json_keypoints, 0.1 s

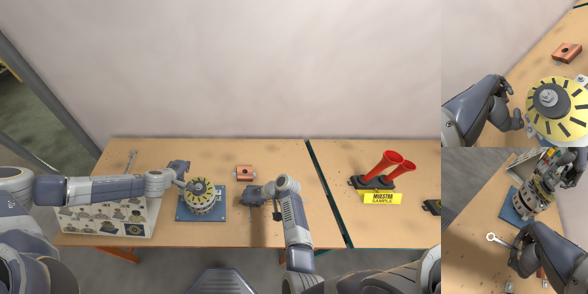R 417 -131 64, 3 -5 -100, 19 98 -4, 0, tips 18 35 107, 19 55 107, 6 45 63, -10 43 56, -22 42 51. L 502 154 166, 13 -3 -99, -96 25 -14, 20, tips 17 -22 107, 17 -71 108, 6 -43 74, -10 -40 66, -22 -39 59. Base. Head 0 50. Camera 111 1 837, 64 0 -77, 0 -100 0
{"right": {"points": [413.2, -125.2, 184.0, 415.2, -140.9, 64.6, 419.0, -121.3, 63.7], "thumb": [17.6, 34.7, 107.0], "index": [19.4, 54.7, 107.3], "middle": [6.5, 44.6, 63.1], "ring": [-10.4, 42.7, 55.7], "little": [-21.9, 41.8, 50.7]}, "left": {"points": [485.7, 157.4, 285.3, 482.6, 158.8, 163.6, 521.1, 148.8, 169.2], "thumb": [16.8, -21.9, 106.7], "index": [16.9, -71.2, 107.8], "middle": [6.4, -43.2, 73.8], "ring": [-9.7, -39.9, 65.9], "little": [-21.6, -39.4, 59.4]}, "base": [0.0, 0.0, 0.000], "head": [0.001, 0.871]}

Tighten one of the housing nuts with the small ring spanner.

{"right": {"points": [416.5, -118.6, 190.3, 422.0, -137.1, 71.4, 422.7, -116.9, 70.0], "thumb": [18.6, 41.6, 103.0], "index": [19.9, 50.8, 105.7], "middle": [6.4, 44.5, 63.7], "ring": [-10.7, 43.0, 55.4], "little": [-21.3, 41.9, 51.4]}, "left": {"points": [485.2, 157.5, 285.4, 482.1, 158.8, 163.8, 520.7, 148.9, 169.4], "thumb": [16.6, -21.9, 107.0], "index": [17.1, -70.9, 107.8], "middle": [6.4, -44.1, 73.3], "ring": [-9.7, -39.8, 65.9], "little": [-21.2, -39.4, 58.8]}, "base": [-0.1, 0.0, 0.000]}
